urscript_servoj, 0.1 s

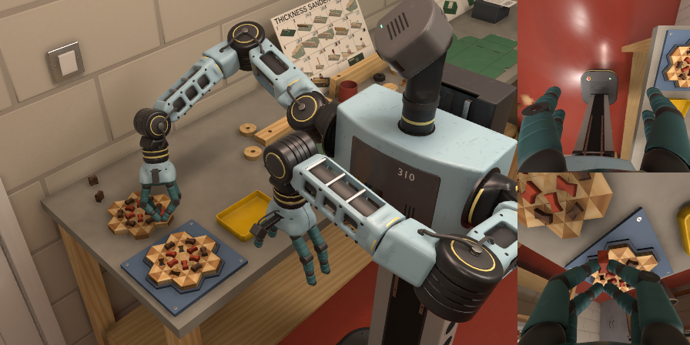R joints 49 113 -65 113 -63 58 33, 357 -460 96, 23 27 -93, -77 64 -1, 6, tips 19 -11 130, 19 11 131, -19 8 130, -19 -8 130. L joints 105 9 -80 100 -73 99 3, 345 -51 245, 0 0 -100, 0 -100 0, 112, tips 19 66 131, 19 -66 131, -19 -66 131, -19 66 131. Torso joints 683. Base. Camera 880 444 1001, -54 -58 -61, -71 70 -3
servoj([0.8485, 1.9806, -1.1392, 1.9740, -1.0991, 1.0141, 0.5845]) # right
rq_move(242) # right
set_thumb([0.019, -0.011, 0.130]) # right
set_index([0.019, 0.011, 0.131]) # right
set_middle([-0.019, 0.008, 0.130]) # right
set_ring([-0.019, -0.008, 0.130]) # right
servoj([1.8332, 0.1536, -1.3935, 1.7367, -1.2743, 1.7366, 0.0604]) # left
rq_move(0) # left
set_thumb([0.019, 0.066, 0.131]) # left
set_index([0.019, -0.066, 0.131]) # left
set_middle([-0.019, -0.066, 0.131]) # left
set_ring([-0.019, 0.066, 0.131]) # left
set_torso([0.683])
set_base([0.000, 0.000, 0.0000])

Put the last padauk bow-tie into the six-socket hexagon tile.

servoj([0.8141, 1.8969, -1.0752, 2.0793, -1.1809, 1.0146, 0.6610]) # right
rq_move(255) # right
set_thumb([0.019, -0.009, 0.130]) # right
set_index([0.019, 0.007, 0.129]) # right
set_base([0.000, 0.000, -0.0001])
